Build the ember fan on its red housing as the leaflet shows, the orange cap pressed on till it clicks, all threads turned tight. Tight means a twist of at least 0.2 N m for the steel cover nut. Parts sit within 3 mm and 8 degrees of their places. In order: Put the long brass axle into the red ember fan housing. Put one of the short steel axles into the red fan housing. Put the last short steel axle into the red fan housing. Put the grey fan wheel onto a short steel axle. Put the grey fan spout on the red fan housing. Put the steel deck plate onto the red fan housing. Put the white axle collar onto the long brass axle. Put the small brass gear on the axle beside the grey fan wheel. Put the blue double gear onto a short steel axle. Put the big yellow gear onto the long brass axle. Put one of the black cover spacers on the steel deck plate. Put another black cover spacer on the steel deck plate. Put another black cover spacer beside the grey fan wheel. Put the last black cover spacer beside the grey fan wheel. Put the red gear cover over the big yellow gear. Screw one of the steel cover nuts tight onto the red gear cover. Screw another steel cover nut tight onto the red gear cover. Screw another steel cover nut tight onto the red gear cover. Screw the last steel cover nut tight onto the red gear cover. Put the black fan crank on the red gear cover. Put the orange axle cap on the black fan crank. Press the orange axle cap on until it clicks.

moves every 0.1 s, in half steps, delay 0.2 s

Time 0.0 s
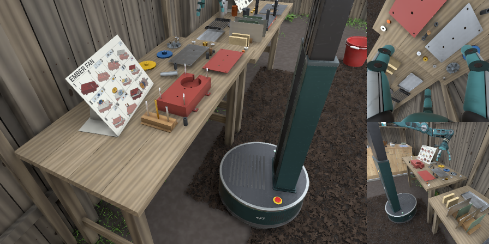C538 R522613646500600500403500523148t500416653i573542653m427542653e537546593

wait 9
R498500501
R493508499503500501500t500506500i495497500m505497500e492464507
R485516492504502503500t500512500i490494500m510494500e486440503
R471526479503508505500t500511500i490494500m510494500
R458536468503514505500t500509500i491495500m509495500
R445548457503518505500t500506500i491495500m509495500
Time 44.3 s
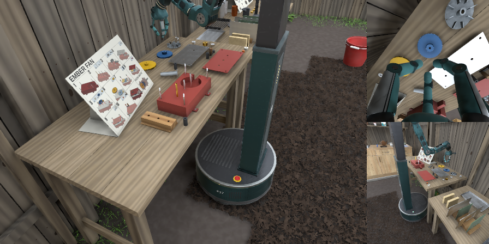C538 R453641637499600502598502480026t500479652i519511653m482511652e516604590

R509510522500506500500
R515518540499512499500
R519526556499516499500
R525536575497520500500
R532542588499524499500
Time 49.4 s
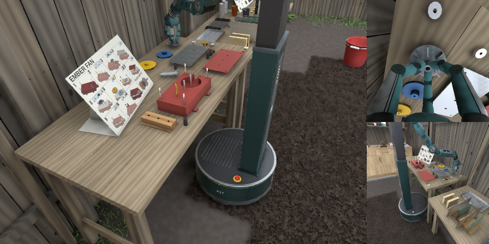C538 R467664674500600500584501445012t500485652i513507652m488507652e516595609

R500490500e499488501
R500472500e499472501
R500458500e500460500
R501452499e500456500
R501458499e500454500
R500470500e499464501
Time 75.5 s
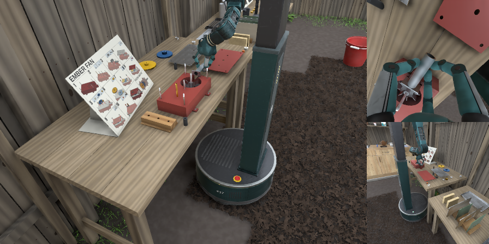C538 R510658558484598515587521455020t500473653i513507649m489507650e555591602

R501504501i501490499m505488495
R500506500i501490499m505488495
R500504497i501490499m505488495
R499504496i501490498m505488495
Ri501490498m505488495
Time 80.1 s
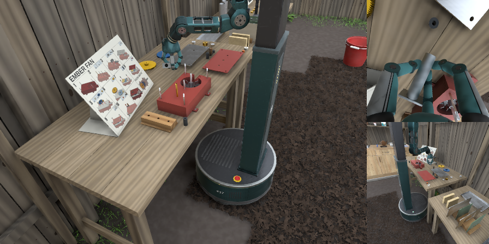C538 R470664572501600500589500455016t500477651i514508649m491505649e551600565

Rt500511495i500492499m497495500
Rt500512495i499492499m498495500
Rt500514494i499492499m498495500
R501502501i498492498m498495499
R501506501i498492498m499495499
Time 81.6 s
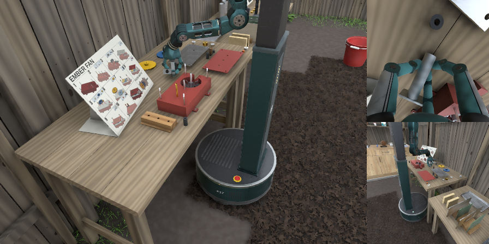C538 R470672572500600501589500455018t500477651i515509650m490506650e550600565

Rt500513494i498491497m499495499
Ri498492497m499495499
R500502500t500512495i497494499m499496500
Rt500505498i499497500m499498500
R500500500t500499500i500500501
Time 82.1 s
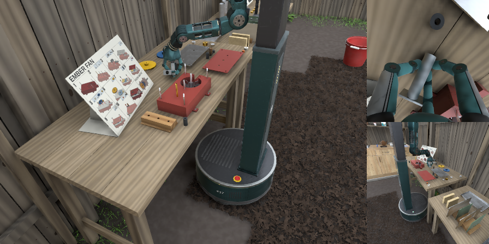C538 R470672572500600501589500455018t500477651i515509649m490506650e550600565

Ri501500500m499501500
Rt500499500i502501500m498501500
Rt500499500m497502500
Rt500497500i504502500m496502500
Rt500491500i509505501m485508501
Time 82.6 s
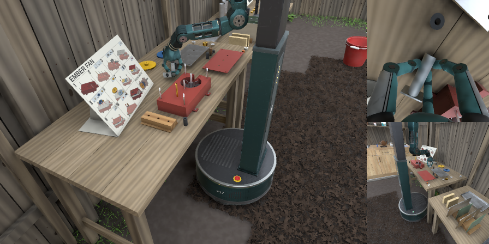C538 R470673572500600501589500455022t500475652i517510650m488507650e550600565

Rt500491501i510506502m485508502
Rt500493501
Rt500498500i505503501m494503501
R500492500t500501500
R500480500
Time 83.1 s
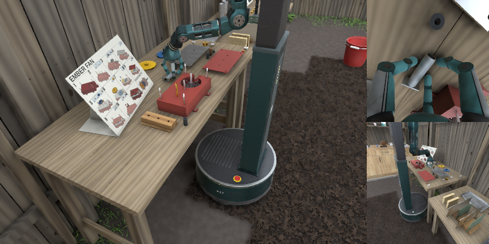C538 R470673572500600501589500455049t500465652i527516652m473516652e550600565

R500464500
R500450500
R500450500
R500462500
R500480500
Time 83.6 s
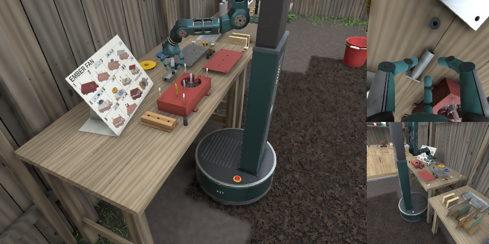C538 R470663572500600501589501455049t500466652i528516652m472516652e552600565

hold
hold
R499510501499504499500
R496524501499508499500
R494542503
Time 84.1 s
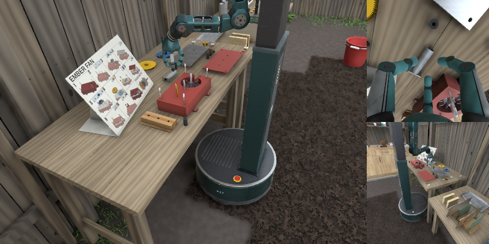C538 R470661572500600500589500454049t500466652i528516652m472516652e552600565

R496552501499504501500
R499546501
R500532500
R500516500
hold
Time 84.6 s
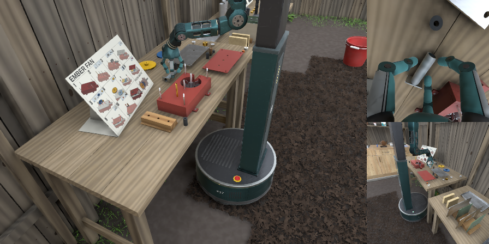C538 R469672572500600499587499451049t500466652i528516652m472516652e549600565

R500500500
hold
Rt500503500i499499500m502499500
Rt500505500i497498500m504498500
Rt500505500
Rt500505500i497498500m504498500
Rt500505500i497498500m504498500
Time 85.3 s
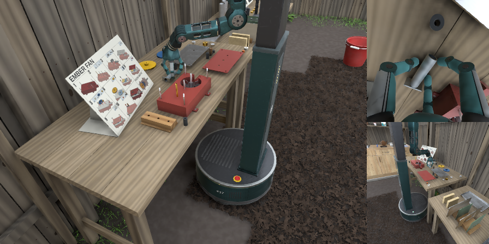C538 R469673572500600499587500451043t500471652i526515652m475515652e549600565

Rt500505500i497498500m504498500
Rt500505500i497498501m504498500
Rt500499500i497498501m499500500
Ri496498500
Ri494497499
Ri494497500
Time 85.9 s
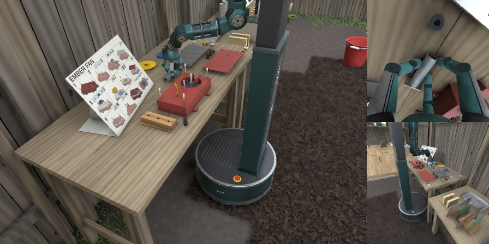C538 R469672572500600499587500451036t500474653i523513653m477513653e549600565

Rt500507497i494496497m507496497
Rt500514495i489493494m515492494
Rt500518493i484490490m519489491
Ri485491492m514491493
Ri488492493m510493495
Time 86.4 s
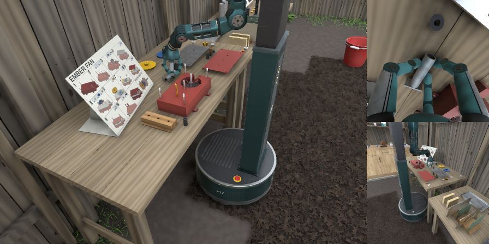C538 R469673572500600499587500451027t500474652i517510651m482510651e549600565

Rt500517493i488493493m511493494
hold
hold
R500490500
R500478500
R501458499
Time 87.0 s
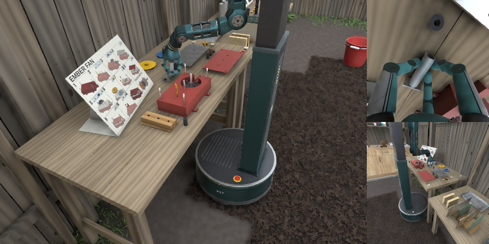C538 R469672572500600499587500451022t500473653i513508649m486508649e549600565

R507440496501500499500
R523426484503500500500
R541420473
R552420465
R560422462501500499500
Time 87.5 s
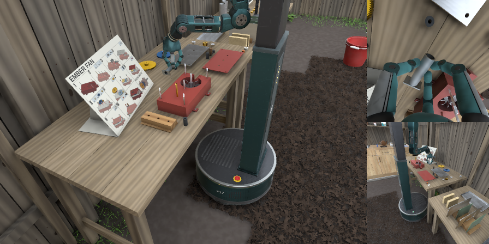C538 R474656569500600501587501451021t500473653i512507649m487507649e555599566

R567430458
R574440456503500497500
R581468455501496499500
R588500460497494500500
R588528487
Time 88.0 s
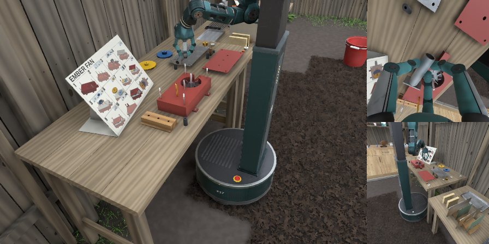C538 R492639558500600503588502452021t500473653i512507649m488507649e566596576

R579546512496498498500
R552556518496500498500
R525560512
R510548505
R503532500
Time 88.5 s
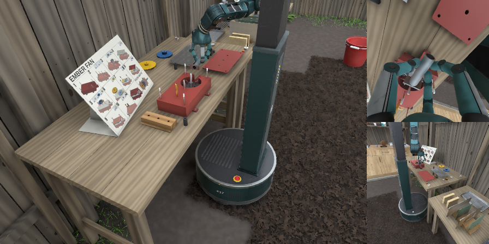C538 R509651559500600500588500453021t500473653i512507649m488507649e575589592

hold
R500504500
hold
hold
R500500500500500503500
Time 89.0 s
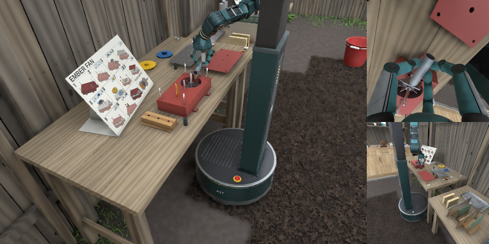C538 R509655559500600500588500453021t500473653i512507649m488507649e575589592

R501502499500502506500
R506506497498502510500
R507508499497502511500
R506508500498502510500
R503506500500500508500
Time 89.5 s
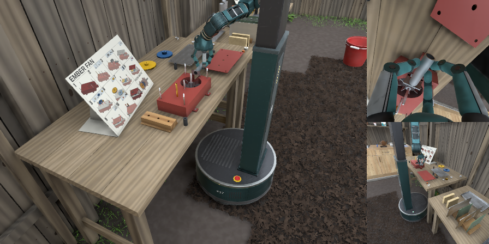C538 R510656558494600499588505452021t500473653i512507649m488507649e573587598

hold
R499500499499500501500
hold
hold
R501500501
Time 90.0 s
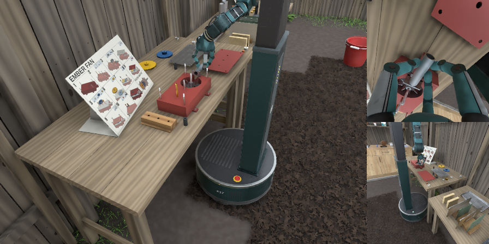C538 R510657558490599498587508452021t500473653i512507649m488507649e571587602

R501502501499500499500
R501504501499500496500
R503504500
R501506499499500499500
R500504497
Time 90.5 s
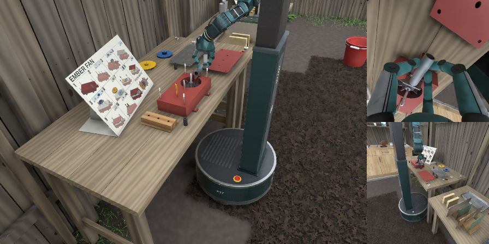C538 R511658558492600498587506451021t500473653i512507649m488507649e572587600

R497504497
hold
R500504500
R501506501
R501510501
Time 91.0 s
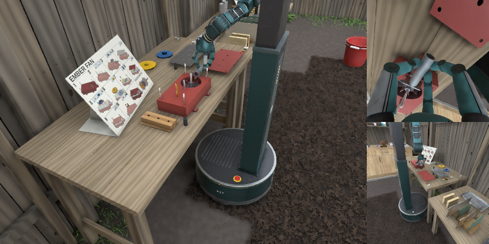C538 R510659558492600497587505451020t500473653i512507649m488507648e572587600

R500512500
R500512500
R500510500
R500510500
R500512500
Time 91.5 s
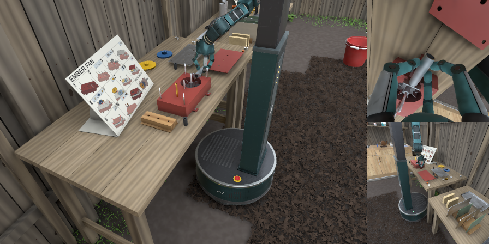C538 R511662558492600497587505452020t500473653i512507649m488507648e572587599

R500512500
R500510500
R500510500
R500510500
R500506500
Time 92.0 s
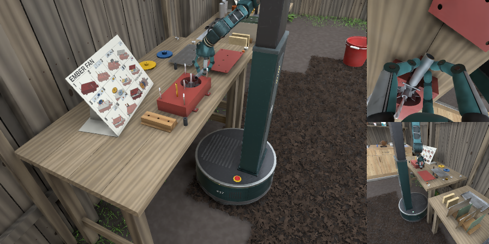C538 R511665558492600497587505452020t500473653i512507649m488507648e572588599

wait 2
Ri491495495m508496496
Rt500512495i497498498m502499499
Rt500503498i507504502m492504502
Rt500498499i513507504m487507504
Ri513508504m487508504
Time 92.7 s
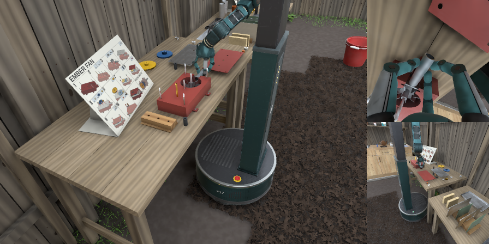C538 R511666558492600497587506451023t500472653i513508649m486508649e571588599

Ri512507503
R500498500i504503501m497502501
R500488500i501500500
R500472500t500495501i502501500m497502500
R499450501500502500500t500490501i507504500m492505500
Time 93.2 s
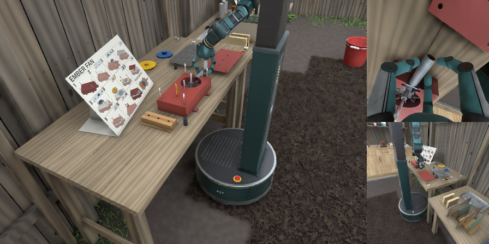C538 R511665558492600497587506452044t500471652i527516653m474515653e572588599

R496438504504506499500t500485500i512507500m487507500
R491448514509518498500t500483500i515509500m485509500
R486466521512530495500t500483500i516509500m484509500
R485482525513536493500t500483500i516509500m484509500
R485494525513536493500t500483499i516509499m484509499
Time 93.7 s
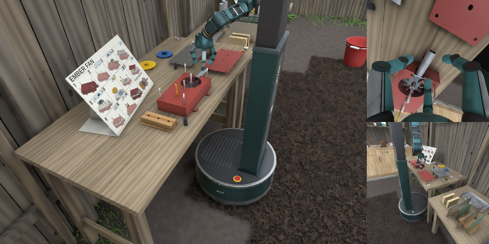C538 R509652561494600503581507441082t500450653i542525653m458524653e573589596

R486500526513536493500t500482499i516509499m484509499
R486500529513536493500t500482500i516509500m484509500
R486500532514536495500t500482500i516509500m484509500
R484500536513536496500t500490501
R480498540513536496500t500495500
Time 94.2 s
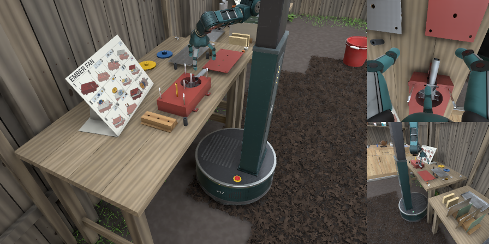C538 R506651569503599515557511419141t500421653i568539653m432539653e569594583

R478498547514538498500t500498500
R478500558514538501500
R479502568513536502500t500500499
R481504580510536505500t500501500
R483506591510536507500
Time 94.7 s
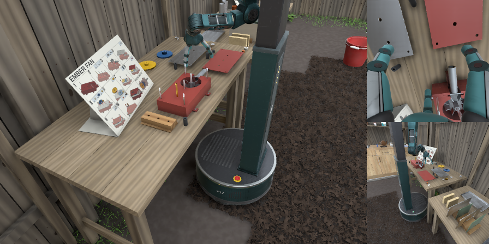C538 R500651583511597524527520406148t500415653i573542653m427542652e563598570

R493508602511536509500
R497508606514536509500
R501508610515534508500
R502508609517534506500
R502506609522532504500
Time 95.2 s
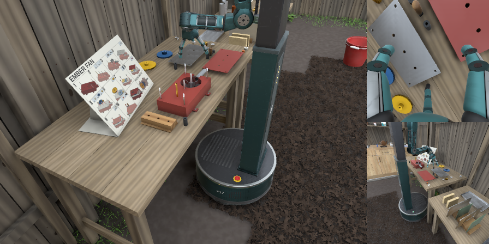C538 R499653610513595528493529405148t500416653i573542653m427542653e554600562

R500504603525530501500
R502506596527528500500
R502506585526526498500
R504506570524522497500
R505506553520516498500
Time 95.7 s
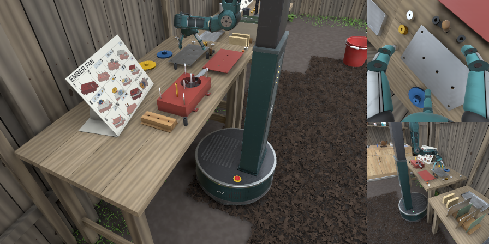C538 R500655637522588542468548418148t500416653i573542653m427542653e539600567

R504506534516510499500
R503504519510506499500
R501502507506502500500
hold
hold
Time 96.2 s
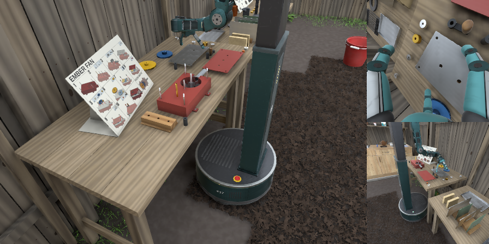C538 R501656646528582550461557428148t500416653i573542653m427542653e532600571

hold
Rt500499500
Rt500494497i505503497m495503497
Rt500486491i512507492m488507492
Rt500480486i518510487m482510487
Rt500482486i517510487m483510487
hold
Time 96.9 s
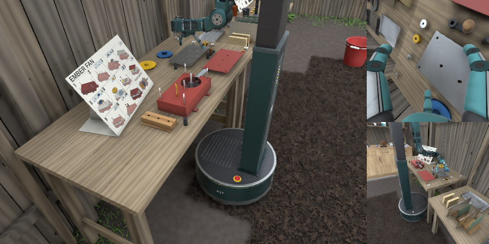C538 R501656645527582550461557428148t500406647i580546648m420546648e533600571

hold
hold
hold
R500512500t500507505i496498502m504498502
R500526500t500506506i495497503m505497503
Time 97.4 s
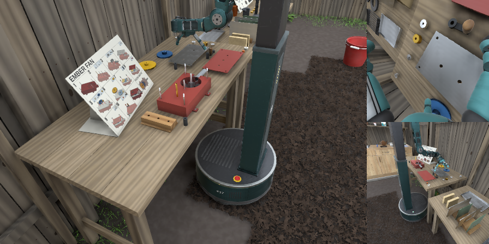C538 R501656645527582550461557428148t500391635i594554638m407554638e533600571

R497542500t500505504i495497503m505497503
R497552500t500504503i496498503m504498503
R500546500t500502501i497498502m503498502
R500532500t500506503i491495505m509495505
R500516500t500499500i498499501m501499501
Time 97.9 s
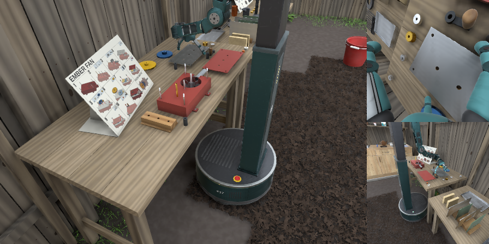C538 R501666645527582551461558428148t500399642i587550642m413550642e529599573

Rt500503502i494496504m506497504
Rt500506503i490494506m510494505
Rt500499500i503502499m497502498
R500502500t500500501i503502498m497502498
R500506500t500502502
